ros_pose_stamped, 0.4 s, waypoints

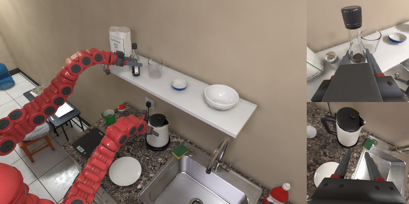R 780 -149 273, 56 2 -83, 28 -94 18, 45. L 901 59 599, 85 -35 -40, -38 -92 0, 45. Camera 210 -644 1161, 57 49 -65, 65 -76 0
right_pose: {position: {x: 0.7797, y: -0.1494, z: 0.2730}, orientation: {x: 0.941, y: 0.165, z: 0.292, w: 0.043}}
right_gripper: {position: 0.0446}
left_pose: {position: {x: 0.9014, y: 0.0589, z: 0.5986}, orientation: {x: 0.821, y: -0.161, z: 0.537, w: 0.108}}
left_gripper: {position: 0.0446}

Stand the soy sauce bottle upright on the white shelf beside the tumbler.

right_pose: {position: {x: 0.7794, y: -0.1495, z: 0.2737}, orientation: {x: 0.941, y: 0.165, z: 0.292, w: 0.044}}
left_pose: {position: {x: 0.9007, y: 0.0592, z: 0.5871}, orientation: {x: 0.821, y: -0.161, z: 0.537, w: 0.107}}
left_gripper: {position: 0.0356}
